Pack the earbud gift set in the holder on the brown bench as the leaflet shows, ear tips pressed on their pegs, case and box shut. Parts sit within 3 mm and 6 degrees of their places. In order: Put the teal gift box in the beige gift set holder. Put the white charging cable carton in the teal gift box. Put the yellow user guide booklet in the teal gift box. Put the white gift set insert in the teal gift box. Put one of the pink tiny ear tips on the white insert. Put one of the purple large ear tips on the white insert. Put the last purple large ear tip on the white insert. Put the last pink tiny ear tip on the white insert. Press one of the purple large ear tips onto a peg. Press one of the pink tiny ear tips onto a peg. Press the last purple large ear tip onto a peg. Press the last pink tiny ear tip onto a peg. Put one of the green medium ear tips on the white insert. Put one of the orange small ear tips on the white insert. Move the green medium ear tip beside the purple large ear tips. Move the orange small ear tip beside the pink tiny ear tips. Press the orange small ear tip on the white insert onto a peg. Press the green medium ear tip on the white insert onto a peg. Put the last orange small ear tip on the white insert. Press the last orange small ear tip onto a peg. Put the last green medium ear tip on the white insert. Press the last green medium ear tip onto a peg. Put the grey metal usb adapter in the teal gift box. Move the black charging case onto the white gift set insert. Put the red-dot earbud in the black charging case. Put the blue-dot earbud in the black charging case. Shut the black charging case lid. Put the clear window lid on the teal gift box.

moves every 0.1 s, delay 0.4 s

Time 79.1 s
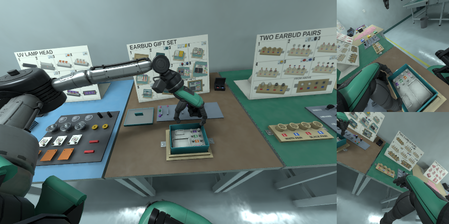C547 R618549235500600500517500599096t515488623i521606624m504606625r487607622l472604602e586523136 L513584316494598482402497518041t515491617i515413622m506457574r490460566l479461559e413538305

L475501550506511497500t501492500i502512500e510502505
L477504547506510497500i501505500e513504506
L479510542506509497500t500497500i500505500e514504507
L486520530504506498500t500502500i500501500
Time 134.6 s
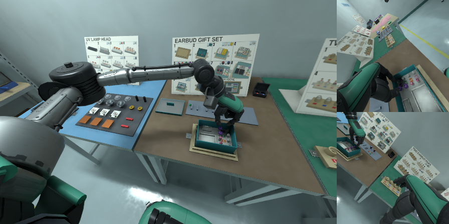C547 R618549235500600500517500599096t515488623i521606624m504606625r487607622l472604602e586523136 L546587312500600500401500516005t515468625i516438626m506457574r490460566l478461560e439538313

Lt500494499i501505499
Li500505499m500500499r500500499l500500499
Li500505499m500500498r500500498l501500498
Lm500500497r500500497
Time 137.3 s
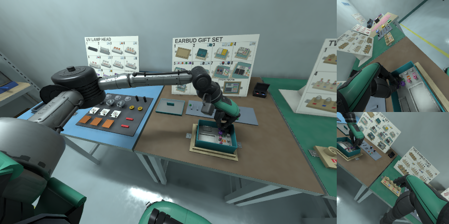C547 R618549235500600500517500599096t515488623i521606624m504606625r487607622l472604602e586523137 L545592313500600500401500515000t513457624i522453624m506456567r490458559l478459554e439541313

Lt507483494i502514494m500499498r500499499l501499499
Lr500499499
L500506503l500499499
L500503503l500500499
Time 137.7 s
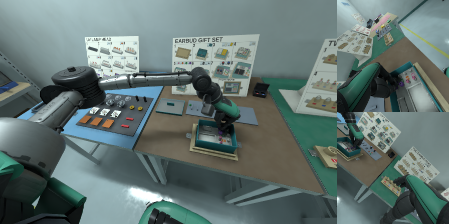C547 R618549235500600500517500599096t515488623i521606624m504606625r487607622l472604602e586523137 L545592312500600500401500515000t510458624i518454624m506456565r490458558l478459553e439541313

L500498503
L499492498t508484494i502510495
L496487487t508494498i500500499m500501504r500501502l501501503e495491500
L493487475t507506501i498489502m500502507r500502507l501503505e492489499
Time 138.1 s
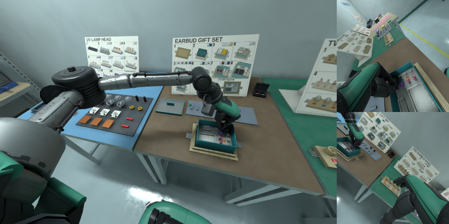C547 R618549235500600500517500599096t515488623i521606624m504606625r487607622l472604602e586523137 L546592312500600500401500515000t509458624i518455623m506455563r490457556l478458551e439541313

L492490467t507512502i498485502m500500508r500502508l501502507e492491499
L492494468m500500506
L494497475m500501504r500501503l500500503
L496498485m500501503r500500502l500500502
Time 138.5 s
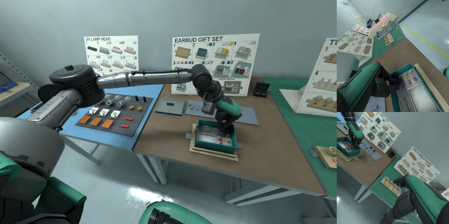C547 R618549235500600500517500599096t515488623i521606624m504606625r487607622l472604602e586523136 L544589309500600500401500515000t508456623i517452624m506456565r490458558l479459553e436538312

L498499493
hold
hold
Lt500493500i501506500
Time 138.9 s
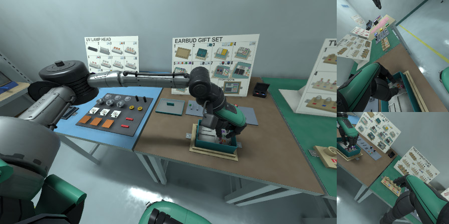C547 R618549235500600500517500599096t515488623i521606624m504606625r487607622l472604602e586523136 L542587298500600500401500515004t515467625i516439626m506457573r490460565l479461559e434537312

hold
Lt500493500i501507500
Lt500495499i500506499
Lt501493498i501507498m500500499r500500499l500500499
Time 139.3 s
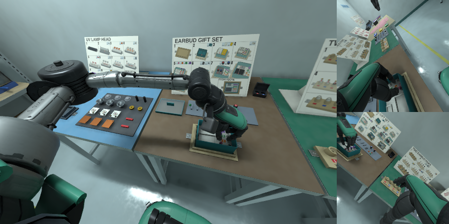C547 R618549235500600500517500599096t515488623i521606624m504606625r487607622l472604602e586523136 L541587296500600500401500515003t515466625i516440626m506457575r490459566l479461560e434537312

Lt501488496i502512496m500500497r500500497l500500497
Lt501487495i502513495l501500497
Lt500496499i500505499m500500497r500500497
Lt501496499m500500497r500500497l500500498
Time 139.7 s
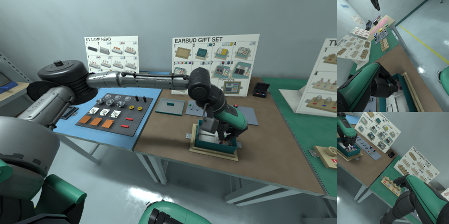C547 R618549235500600500517500599096t515488623i521606624m504606625r487607622l472604602e586523136 L541587296500600500401500515000t515459625i516447626m506457575r490459566l479461560e434537312

Lm500500497r500500497l500500498
Lt501495498m500500497r500499498l500499498
Li501503499m500500499l500499499
Lr500500501l500500501
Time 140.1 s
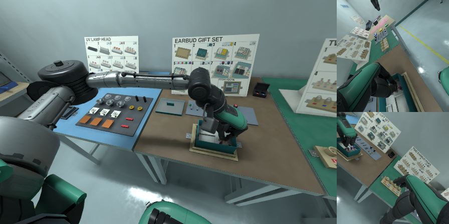C547 R618549235500600500517500599096t515488623i521606624m504606625r487607622l472604602e586523136 L541587296500600500401500515000t515458624i516447626m506457571r490459563l479461557e434537312

Lt501495498m500500501l500500501
Lt500496499i500501500m500500502l500500501
Lm500500502r499500502l500500502
Lt500494498i500502499m500500502
L500500500i501503499m500499500r499500500l501500500
L500505500m500500499r500500499
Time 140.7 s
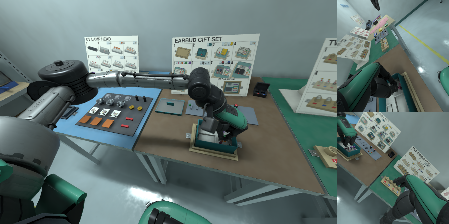C547 R618549235500600500517500599096t515488623i521606624m504606625r487607622l472604602e586523136 L541587296500600500401500515000t515460625i517449626m506457570r490459561l479460556e434537312

L500511500t500497499i500500499
L500513500m500500501r500500501l500500501
L500512501m500500502
L500508501i500499500r500500502l500501501
L499505500m500500502l500501501
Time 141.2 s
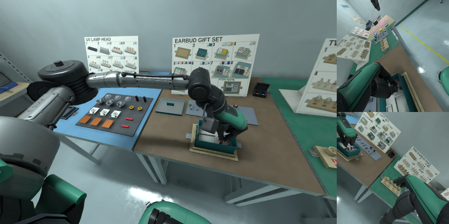C547 R618549235500600500517500599096t515488623i521606624m504606625r487607622l472604602e586523136 L541588297500600500401500515000t514460624i518450625m506456570r490459562l479460556e434538312

L499503500t501495499i501500500
L500505500t501492498i500503499
L500506500t501491497i500504498m500500499r500500499l501499499
L499507500t501493498i500502499
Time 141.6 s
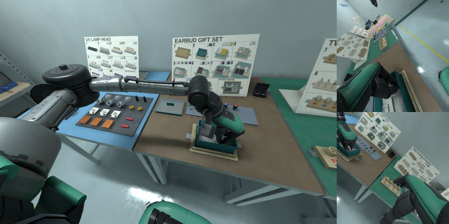C547 R618549235500600500517500599096t515488623i521606624m504606625r487607622l472604602e586523136 L541592297500600500401500515000t514461625i517450625m506456571r490459563l478460557e435539312

L500507501l501500500
L500506502t503493499i500501500
Lt504483495i502511495m500500498r500500499l500500499
L499506500t503497500i499497501m500500497r500500497l500500498
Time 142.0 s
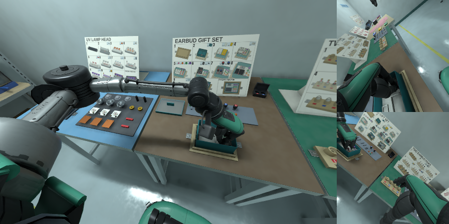C547 R618549235500600500517500599096t515488623i521606624m504606625r487607622l472604602e586523137 L542593297500600500401500515000t513459624i518453624m506456572r490459564l478461558e435540312

L498506499t505482494i503514494m500500497l500500498
Lt505482494m500500497r500500497l501499498
L499506499m500500497r500499497l501499498
L500506499m500500497l500499498
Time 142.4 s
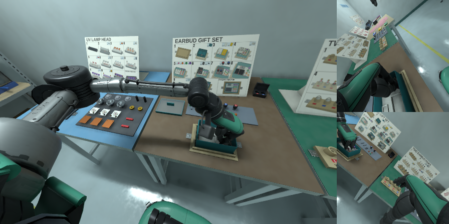C547 R618549235500600500517500599096t515488623i521606624m504606625r487607622l472604602e586523137 L542593297500600500401500515000t512456624i517454624m506456570r490459563l479460557e435540312

L500506499m500500497r500499497l500500498
L500506500t508483494m500500497l500500498
Lr500499498l500499498
L499506501t509486495i502510495m500499498
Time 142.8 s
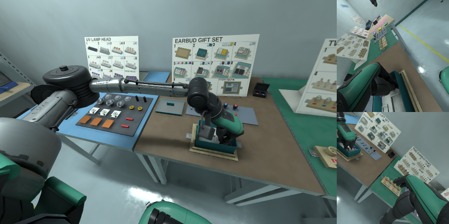C547 R618549235500600500517500599096t515488623i521606624m504606625r487607622l472604602e586523137 L541593297501600501401500515000t509454624i518455624m506456567r490459559l479460554e434540312

Lt508492498i501504498m500500499l500499500
L497505501t508495499i500501500m500501501r500500502l501501502
Lm500501503r500501503l501501503
Lt507494499i500503499m500501503r500501503
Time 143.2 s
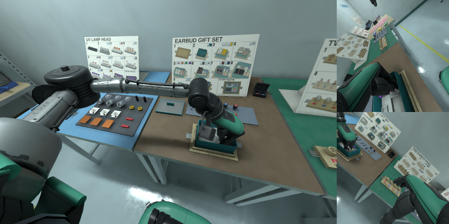C547 R618549235500600500517500599096t515488623i521606624m504606625r487607622l472604602e586523137 L542593297501600500401500515000t508453623i518456623m506455565r490458556l478459551e435540312

Lt508493498i501504498
Lt508492498i501505498m500500501
Lt508491497i501506497r500499499
L498504500t508490497i501508497m500500499l500500499
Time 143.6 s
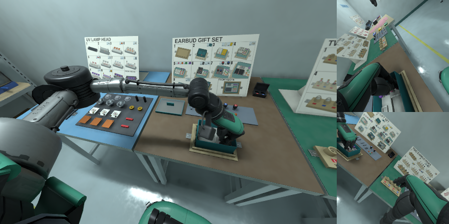C547 R618549235500600500517500599096t515488623i521606624m504606625r487607622l472604602e586523137 L542593297501600500401501515000t508453623i518455623m506455566r490459559l479459553e435540312

L498498500t508489496i501509496
L498492501t508489496r499500499
L499489502504502499500t507495498i499503498m500501501r499500501l500500501e499491500
L500489503508505498500t506508501i497490501m500501505r500502503l500500503
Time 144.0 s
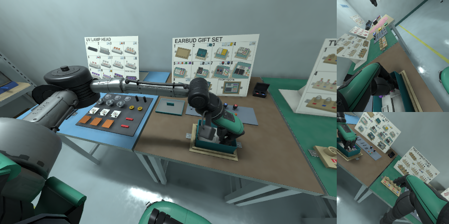C547 R618549235500600500517500599096t515488623i521606624m504606625r487607622l472604602e586523137 L542593297501600500401501515000t508452623i518456623m506455566r490458559l479459554e435540312

L500493503512508497500t506516502i496482503m500501507r501503504l500501503
L500497504514510497500t507515502i497481503m500500506r500503504
L500499506515511496500t507514503m500500504r500500502l500500502
L500499506516511495500r500500502l500500502
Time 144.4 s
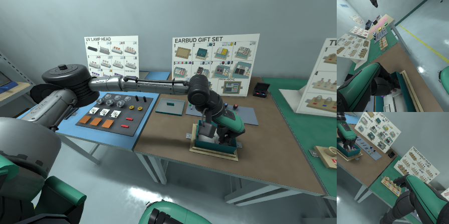C547 R618549235500600500517500599096t515488623i521606624m504606625r487607622l472604602e586523136 L541590297501600504401500517000t508452622i518457623m506456566r490458559l478459554e434537312

L500499506516511493500
L500500506515510493500r500500502
L499500506514510493500r500499502l501501502
L499500506514510493500e490500497
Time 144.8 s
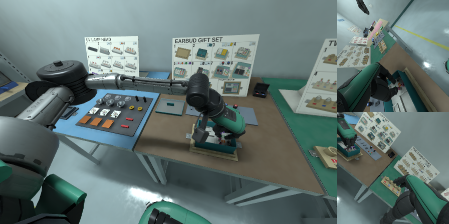C547 R618549235500600500517500599096t515488623i521606624m504606625r487607622l472604602e586523136 L542589300506598520404500529003t514467624i516440625m506456573r490461563l478460557e433537312

L499500506513510492500
L500500505512509493500
L499501504508506495500
L500500503505504496500
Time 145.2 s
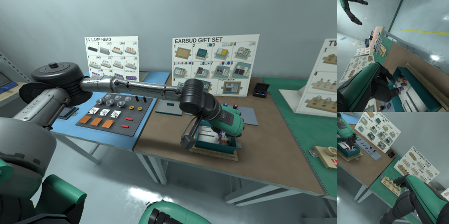C547 R618549235500600500517500599096t515488623i521606624m504606625r487607622l472604602e586523136 L542588303521589540411501545006t515469625i515438625m506456574r490460566l479461559e429537311

L500500501
L500500500501501499500
hold
hold
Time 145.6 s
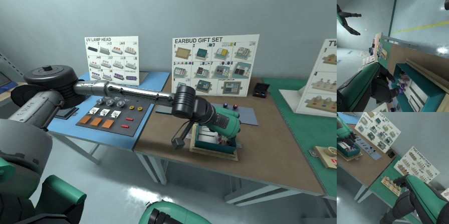C547 R618549235500600500517500599096t515488623i521606624m504606625r487607622l472604602e586523136 L543588306534580550416501554006t515469625i515438625m506456574r490460566l479461560e425539310

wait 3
L499505499
L498509499
L498512499500501500500
L499512499
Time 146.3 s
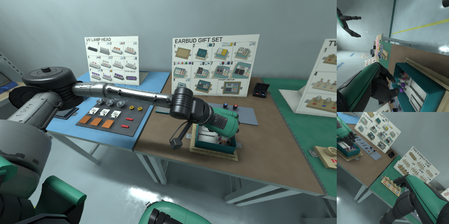C547 R618550235500600500517500599096t515488623i521606624m504606625r487607622l472604602e586523136 L543588306535579550417502556006t515469625i515438625m506456574r490460566l479461560e425539310

L500510499
L500508499
hold
hold
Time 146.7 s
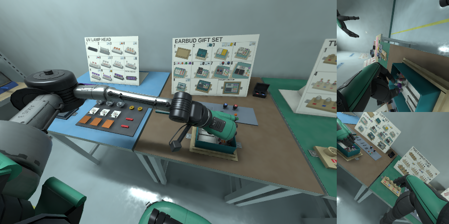C547 R618549235500600500517500599096t515488623i521606624m504606625r487607622l472604602e586523136 L542593306536579550417502556006t515469625i515438625m506456574r490460566l479461560e424541309

hold
L500500500t500494500i500504501
hold
Lt501494500i501506500
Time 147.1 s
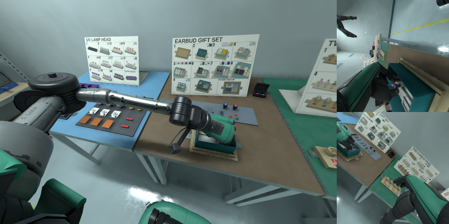C547 R618549235500600500517500599096t515488623i521606624m504606625r487607622l472604602e586523136 L542595305536579550417502556006t515469625i515438625m506456574r490460566l479461560e424542309

Lt501498499
Lm500500499r500500499l500500499
Lt500498499
Lm500500499r500499498
Li500502499m500500499l500500499
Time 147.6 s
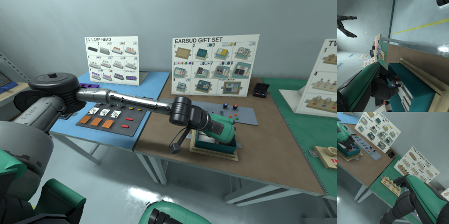C547 R618549235500600500517500599096t515488623i521606624m504606625r487607622l472604602e586523136 L542595305536579550417502556001t515465625i516442626m506456574r490460566l479461560e424543309

hold
hold
hold
L499500500
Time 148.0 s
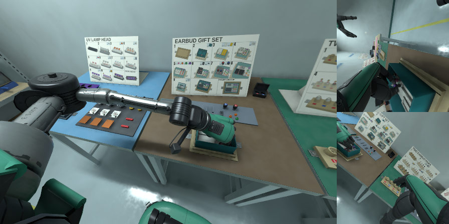C547 R618550235500600500517500599096t515488623i521606624m504606625r487607622l472604602e586523136 L542595305536579550417502556001t515465624i516442626m506456573r490460565l479461559e424543309

L498500499
L498500499
L498499499
L499499500
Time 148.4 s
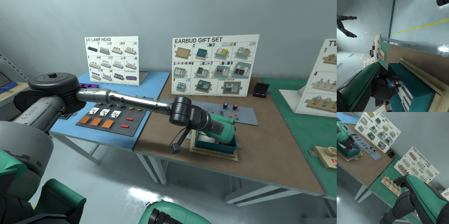C547 R618550235500600500517500599096t515488623i521606624m504606625r487607622l472604602e586523136 L542595305536579550417502556001t515465624i516442626m506456573r490459564l479461558e424543309

L500498501
L501495501
L501492500i500501500
L502490500500503500500
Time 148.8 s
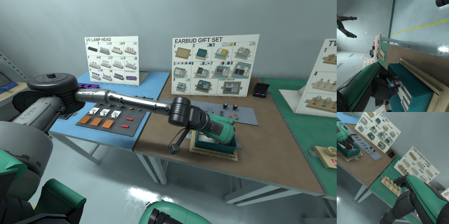C547 R618550235500600500517500599096t515488623i521606624m504606625r487607622l472604602e586523136 L541595305536579550417502556000t515463624i516443625m506456573r490459564l479461558e424543309

L503491502500506500500
L506494504500510500500t500499500i500502500m500500502r500501502l500500501
L508497505500514500500t500496500i501505500
L510499506500516500500m500500501
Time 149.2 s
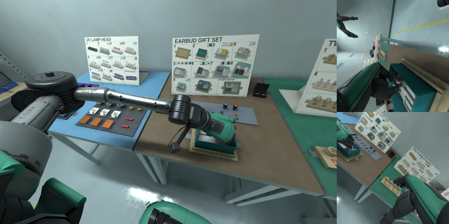C547 R618550235500600500517500599096t515488623i521606624m504606625r487607622l472604602e586523136 L542592305537579550418502558000t515463624i516444625m506456573r490459564l479461558e424541309

L511499507500516500500t500496500
L510499506500515500500t500499500i500503499e511504503
L506499504500511500500i500503499m500500499r500499499e507505502
Lt500498499l500500499
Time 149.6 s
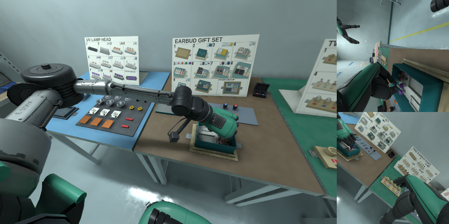C547 R618550235500600500517500599096t515488623i521606624m504606625r487607622l472604602e586523136 L545590307545579542430501571000t515461624i517447626m506456574r491460566l479461559e426536310

Lt500498499m500500499
L500499499m500500499r500500499
hold
hold
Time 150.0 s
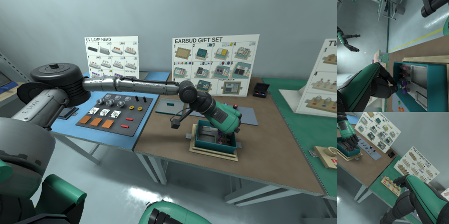C547 R618549235500600500517500599096t515488623i521606624m504606625r487607622l472604602e586523136 L548590308550579535441501581000t515461625i517448626m506456574r491460565l478461559e430538311

L499500500500498500500t500499500
L497499499500496500500t500502500i499497500r499500500
L495499498500492500500t500506500i499492500m500500501r499500501l501500501
L494499496500489500500t500507500i499490500m500500502r500500502
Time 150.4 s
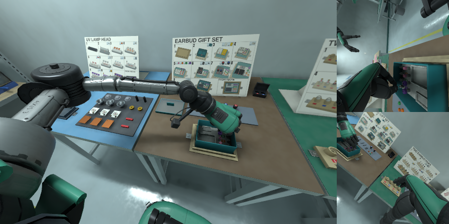C547 R618549235500600500517500599096t515488623i521606624m504606625r487607622l472604602e586523136 L548590308550579535441501581000t515461624i517448626m506456573r491460565l478461558e430538311

L492499495500487500500
L492499495500486500500
L492499496500487500500
L494499496500488500500
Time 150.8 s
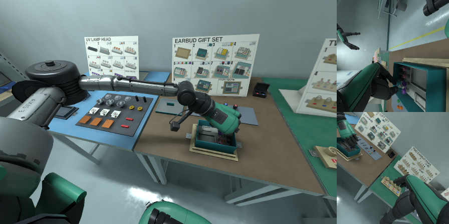C547 R618549235500600500517500599096t515488623i521606624m504606625r487607622l472604602e586523136 L547590308547579539435501576000t515464624i516444625m506456573r490460565l479461559e429536311

L495499498500491500500
L497499499500494500500
L498500499500497500500
hold
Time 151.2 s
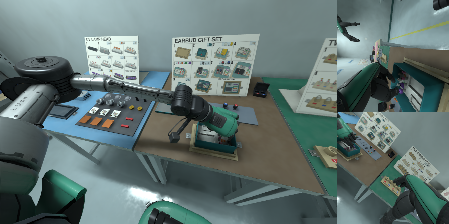C547 R618549235500600500517500599096t515488623i521606624m504606625r487607622l472604602e586523136 L543590306539579547422501563006t515468624i516438626m506456575r490460566l479461559e426533310

hold
hold
hold
hold
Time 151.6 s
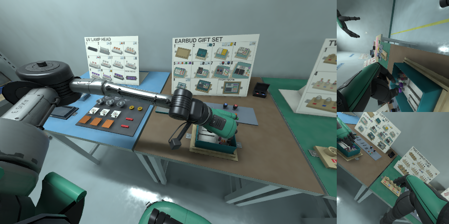C547 R618549235500600500517500599096t515488623i521606624m504606625r487607622l472604602e586523136 L542590306536579550417502556006t515468624i516438626m506456575r490460566l479461559e425535310

hold
L500503501
L500507501500499500500
L500509500e502505500
L500509500e502504500
L500508500e502503500
L500508500e501503501
hold
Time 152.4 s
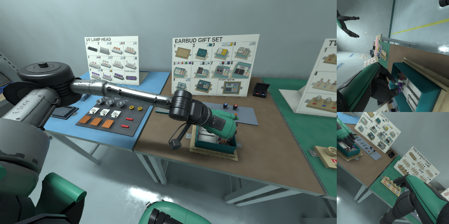C547 R618549235500600500517500599096t515488623i521606624m504606625r487607622l472604602e586523136 L542591306535579550417501556006t515468624i516438626m506456575r490460566l479461559e425537310

hold
hold
Lt500496500i500503500
L500500500t500494500i500505500
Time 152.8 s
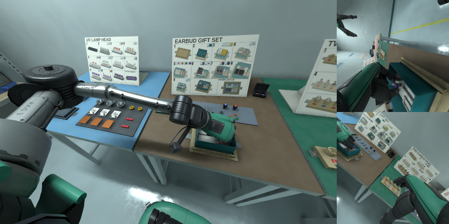C547 R618549235500600500516500599096t515488623i521606624m504606625r487607622l472604602e586523136 L542595306535579550417501556006t515468624i516438626m506456575r490460566l479461559e426538310

Li500505500
Lt500499499i500502499
Lt501499499m500500499r500500499
Lm500500498l500500499
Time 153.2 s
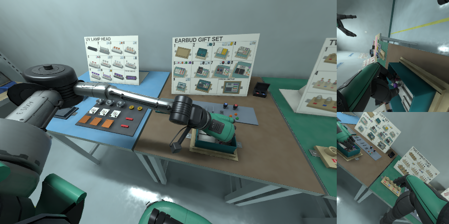C547 R618549235500600500517500599096t515488623i521606624m504606625r487607622l472604602e586523136 L542594306535579551417501556003t515466624i516440626m506456575r490460566l479461559e425538310

Lr500500498
hold
hold
hold
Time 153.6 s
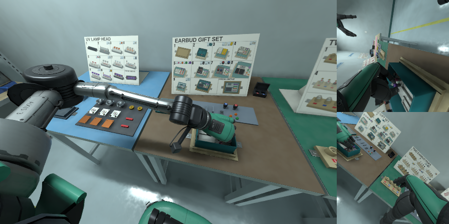C547 R618549235500600500517500599096t515488623i521606624m504606625r487607622l472604602e586523136 L542594306535579551417501556002t515466624i516441625m506456574r490460566l479461559e425538310

L499500500
L498500499
hold
L498500499m500500499
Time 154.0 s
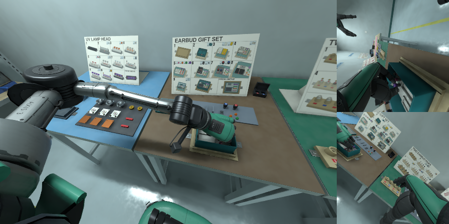C547 R618549235500600500517500599096t515488623i521606624m504606625r487607622l472604602e586523136 L542594306535579551417501556002t515466624i516441625m506456573r490460564l479461558e425538310

L499499499
L500498500
L501495501
L501492501
